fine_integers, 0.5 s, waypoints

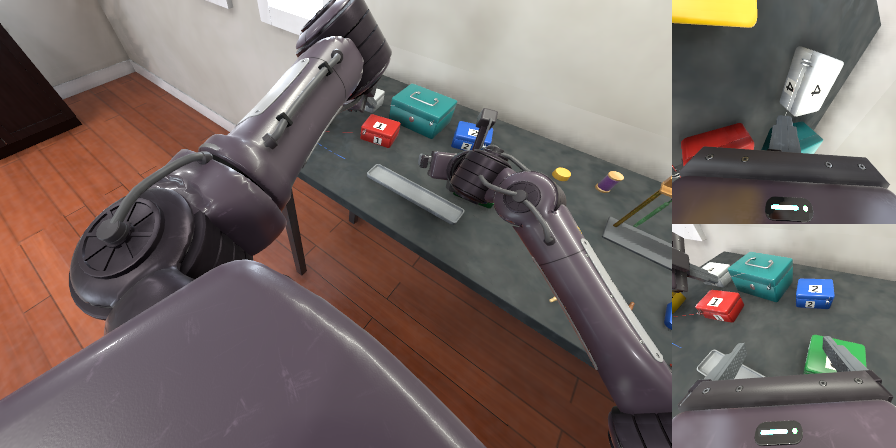R 604 267 941, 64 52 -57, 63 -77 0, 110. L 679 583 907, 67 4 -74, 67 40 63, 0. Camera 104 60 1363, 38 46 -80, 77 -64 0
60383,26700,94097,-23910,-8533,-12511,11000,67861,58325,90711,13413,20933,5693,0

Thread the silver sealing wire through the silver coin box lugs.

60405,26704,94065,-23911,-8531,-12507,11000,67786,58620,90652,13414,20927,5700,78
